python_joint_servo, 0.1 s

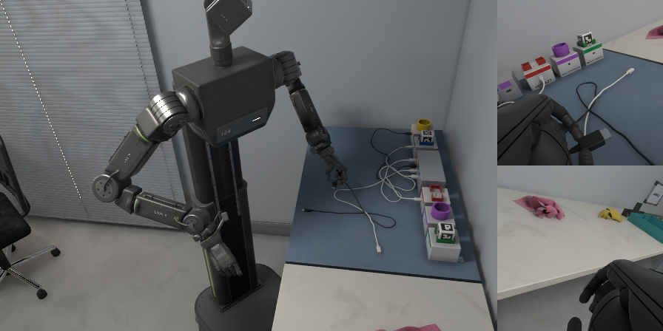R joints -31 42 -20 124 1 -41 64, 314 -196 106, 6 34 -94, 98 -17 0, 10, tips 14 23 91, 14 56 92, 5 37 62, -8 34 55, -18 33 50. L joints -66 37 8 114 -32 -10 109, 190 348 80, 24 -37 -90, -85 -53 0, 6, tips 15 -26 91, 15 -50 92, 6 -38 52, -9 -36 47, -18 -35 43. Torso joints 929. Base. Camera 1139 -626 1152, -69 43 -58, 58 81 -9
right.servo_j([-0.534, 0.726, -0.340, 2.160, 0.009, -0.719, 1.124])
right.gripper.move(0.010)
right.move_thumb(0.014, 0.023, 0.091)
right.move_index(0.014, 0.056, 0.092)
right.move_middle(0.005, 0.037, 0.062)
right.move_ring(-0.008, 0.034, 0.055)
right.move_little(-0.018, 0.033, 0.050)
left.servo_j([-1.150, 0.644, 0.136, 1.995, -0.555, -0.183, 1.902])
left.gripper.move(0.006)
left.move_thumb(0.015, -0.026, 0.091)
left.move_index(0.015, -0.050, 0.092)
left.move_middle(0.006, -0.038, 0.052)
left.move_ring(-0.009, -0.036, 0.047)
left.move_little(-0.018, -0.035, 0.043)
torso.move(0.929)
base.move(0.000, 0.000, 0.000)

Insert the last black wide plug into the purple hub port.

right.servo_j([-0.533, 0.725, -0.341, 2.158, 0.008, -0.717, 1.124])
right.move_little(-0.018, 0.033, 0.049)
left.servo_j([-1.138, 0.562, 0.192, 1.992, -0.508, -0.281, 1.953])
left.gripper.move(0.000)
left.move_thumb(0.017, -0.040, 0.084)
left.move_index(0.018, -0.036, 0.083)
left.move_ring(-0.009, -0.035, 0.047)
